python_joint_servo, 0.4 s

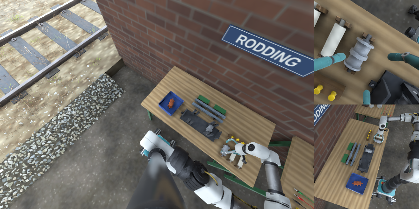R joints 53 91 -69 103 -93 75 102, 373 -482 117, 0 1 -100, -1 100 1, 97, tips 0 -55 199, 47 28 199, -47 27 199. Torso joints 470. Base. Camera 20 21 1120, 29 23 -93, 61 -79 -1
arm.servo_j([0.929, 1.590, -1.196, 1.805, -1.621, 1.306, 1.788])
arm.gripper.move(0.097)
arm.move_thumb(0.000, -0.055, 0.199)
arm.move_index(0.047, 0.028, 0.199)
arm.move_middle(-0.047, 0.027, 0.199)
torso.move(0.470)
base.move(0.000, 0.000, 0.000)

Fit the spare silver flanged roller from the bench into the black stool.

arm.servo_j([0.917, 1.597, -1.204, 1.786, -1.621, 1.282, 1.771])
arm.gripper.move(0.098)
arm.move_index(0.048, 0.027, 0.199)
arm.move_middle(-0.048, 0.028, 0.199)
